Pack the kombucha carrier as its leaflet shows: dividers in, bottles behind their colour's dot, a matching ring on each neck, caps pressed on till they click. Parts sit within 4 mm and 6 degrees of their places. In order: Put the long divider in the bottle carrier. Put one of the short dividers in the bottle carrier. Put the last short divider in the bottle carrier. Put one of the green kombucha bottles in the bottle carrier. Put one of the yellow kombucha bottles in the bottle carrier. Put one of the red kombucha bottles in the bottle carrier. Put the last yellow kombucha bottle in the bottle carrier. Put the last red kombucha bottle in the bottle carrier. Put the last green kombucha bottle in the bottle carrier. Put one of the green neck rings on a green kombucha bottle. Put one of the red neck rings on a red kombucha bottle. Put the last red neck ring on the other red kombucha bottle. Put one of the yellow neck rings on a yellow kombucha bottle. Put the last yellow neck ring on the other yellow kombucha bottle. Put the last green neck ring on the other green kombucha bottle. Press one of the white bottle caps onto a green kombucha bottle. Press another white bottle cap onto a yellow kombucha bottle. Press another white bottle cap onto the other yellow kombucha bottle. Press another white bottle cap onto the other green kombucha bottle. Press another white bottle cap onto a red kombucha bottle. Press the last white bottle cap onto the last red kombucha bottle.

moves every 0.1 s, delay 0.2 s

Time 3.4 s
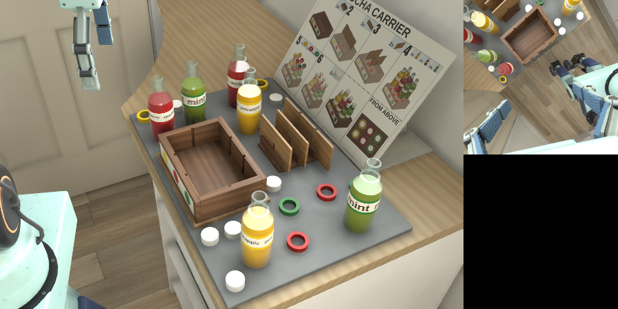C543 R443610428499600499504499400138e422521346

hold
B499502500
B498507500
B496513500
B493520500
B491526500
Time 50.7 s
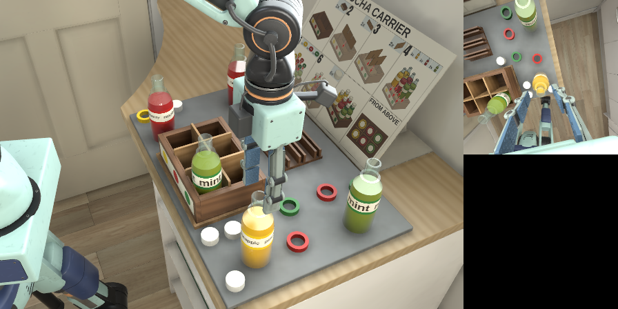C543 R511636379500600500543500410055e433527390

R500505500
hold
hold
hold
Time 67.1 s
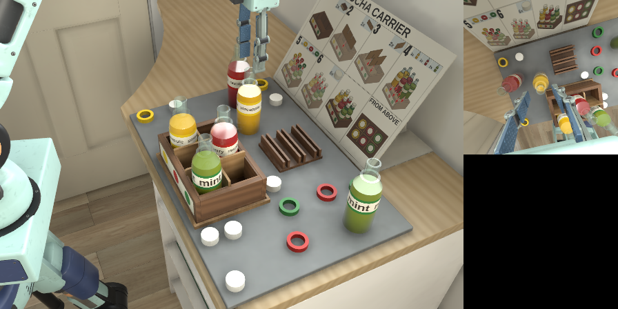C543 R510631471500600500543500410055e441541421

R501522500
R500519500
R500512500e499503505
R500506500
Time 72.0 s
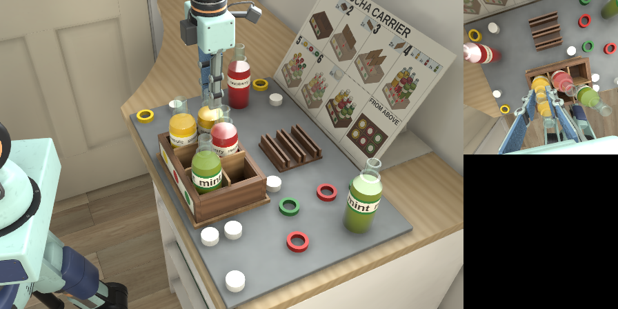C543 R489639447500600500543500410025e425527404

hold
hold
hold
hold
hold
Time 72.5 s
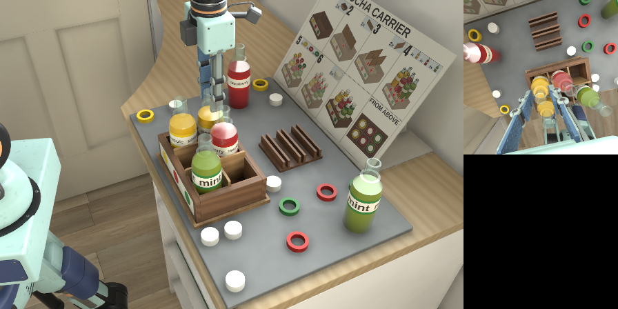C543 R489639446500600500543500410040e425527404

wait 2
R500492500
R500483502
R502475507
R505472514500500500515
R510477531
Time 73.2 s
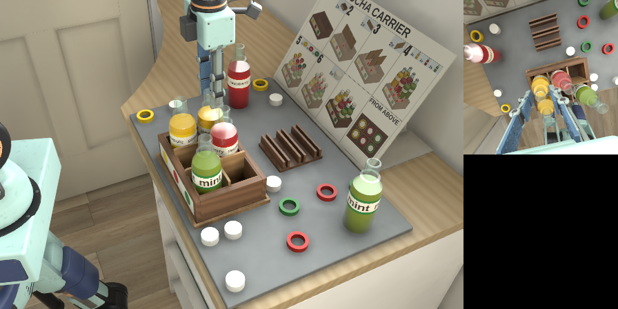C543 R489636447500600500543500410040e424527403

R515486547
R518494557e520520538
R519498559
R518501559
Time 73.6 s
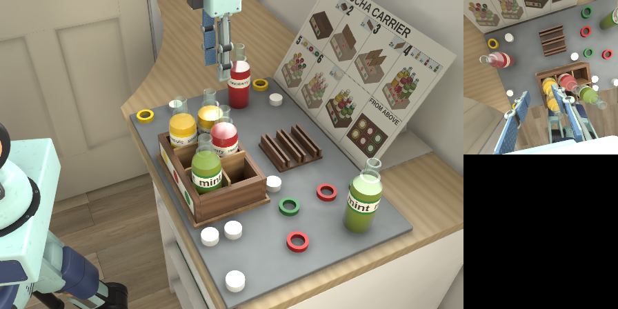C543 R493626459500600500543500410055e427529408

R518503558
R516507550
R513511540
R507513523
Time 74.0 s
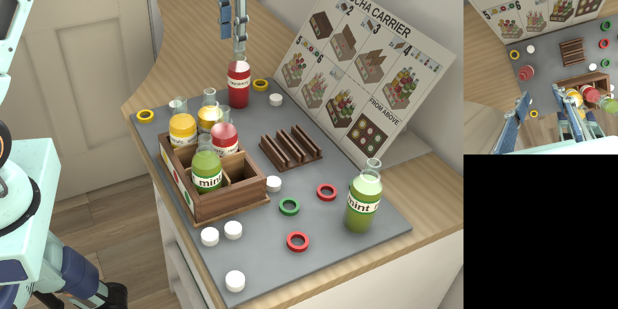C543 R501626484500600499543499410055e437542426

R503512509
R501507502
hold
hold
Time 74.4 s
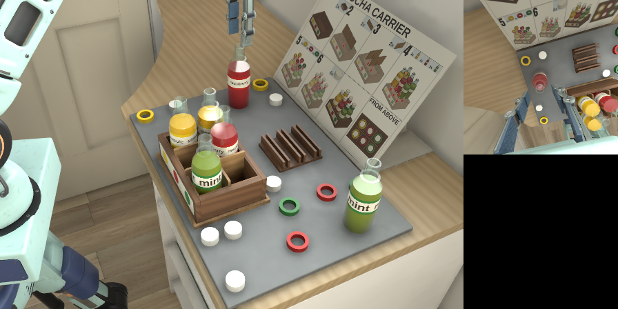C543 R504630495500600499543500410055e442552434

hold
hold
R501506501
R501512501
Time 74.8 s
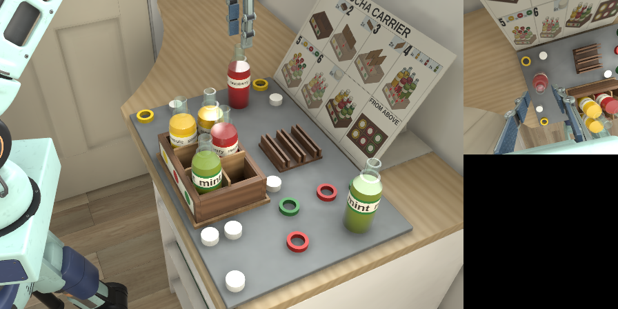C543 R504631496500600500543500410055e442551434

R501520501
R500523500
R500519500
R500512500
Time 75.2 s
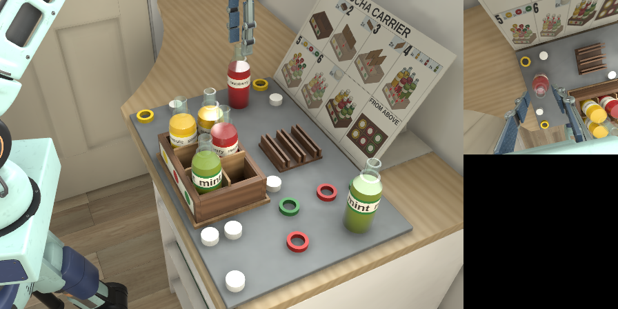C543 R505637496500600500543500410055e443553435

R500505501
hold
R500500500
hold
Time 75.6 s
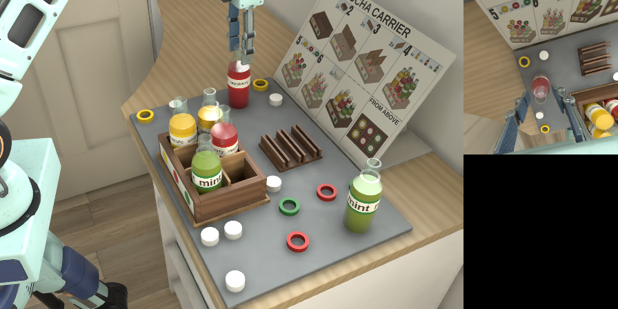C543 R505642496500600500543500410055e443554436

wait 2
R500500500500500500460
R500500500500500500460
R500500500500500500460
R500500500500500500462
hold
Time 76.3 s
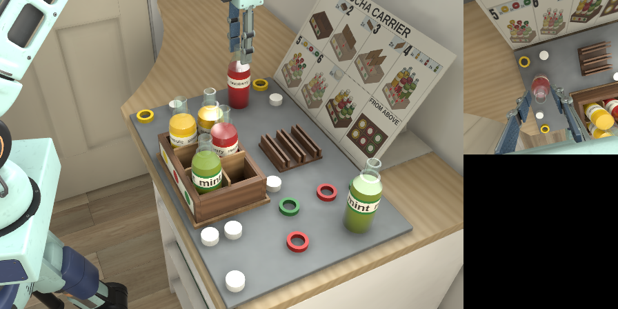C543 R505642496500600500543500410044e443554436

hold
hold
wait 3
R500492500
R500481500
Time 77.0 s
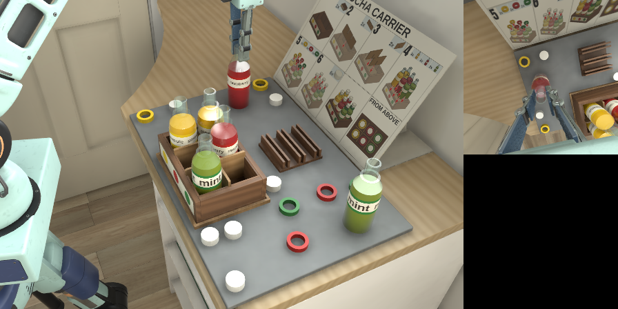C543 R505642496500600500543500410025e443554436

R498464498
R493452495
R484449488
R475454481
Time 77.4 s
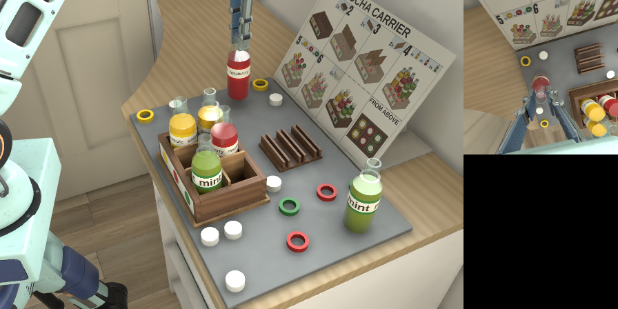C543 R504632495500600500543500410025e442552434

R466463474
R461470470
R458475468
R459476466
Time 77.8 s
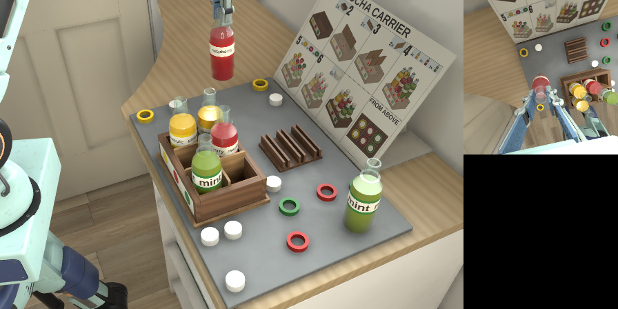C543 R492614486501600501543500410025e433539425

R464475462
R471474458
R483474453
R494475449
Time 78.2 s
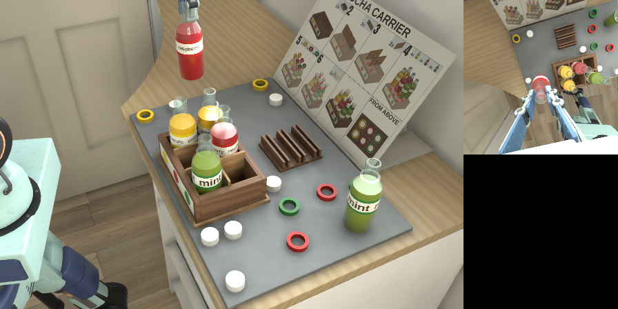C543 R476604471501600501543500410025e419527407

R505476449
R511477449
R515480449
R515486449
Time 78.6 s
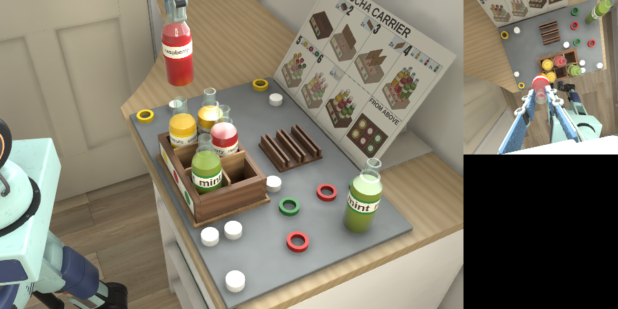C543 R475593449500600501543501410025e411522391

R513502456
R510520465
R506539480
R502549492
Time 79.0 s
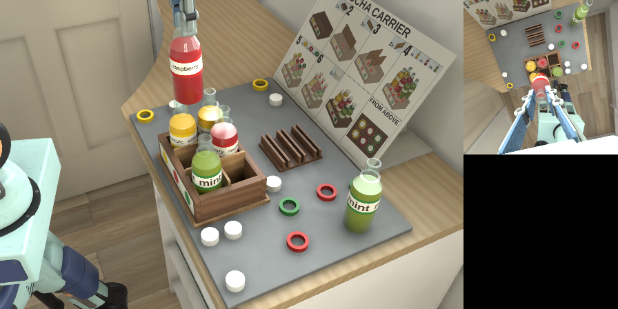C543 R481592429500600501543501410025e407521382

R500549498
R500540500
R500527500
R499516500
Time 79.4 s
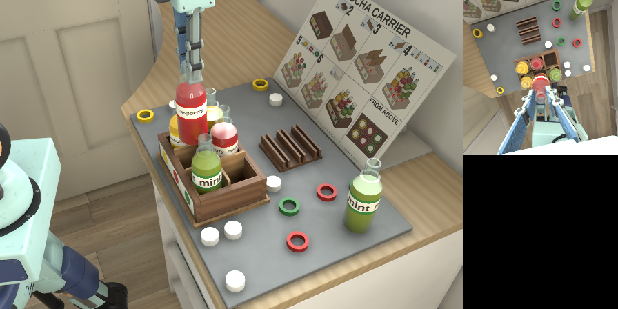C543 R482612425500600500543500410025e407521383

R499507500
hold
hold
hold
